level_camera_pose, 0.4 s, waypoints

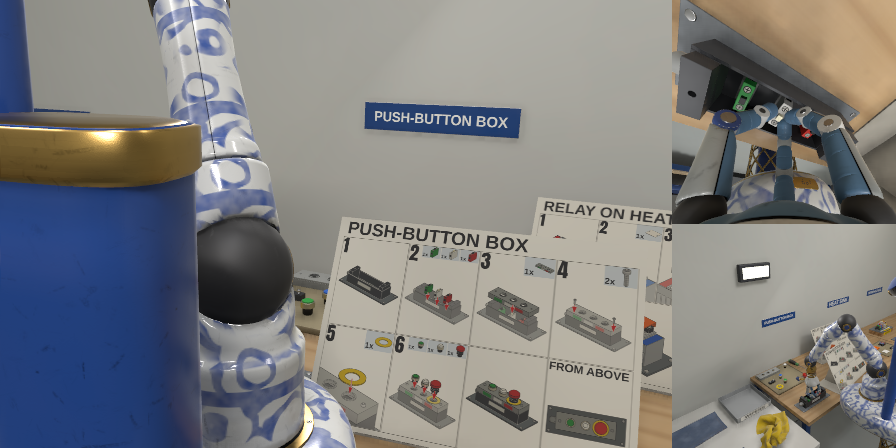R -151 424 923, 7 99 -7, 91 -9 -40, 8, tips 0 -17 146, 5 7 145, -9 6 145. Base. Camera 468, 1 23 97, 100 -3 0
R462606481507599493591491460008t500500500i500500500m500500500 B500500500

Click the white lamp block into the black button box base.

R462606481507600494591491459012t500498500i503500500m498500500 B500499500
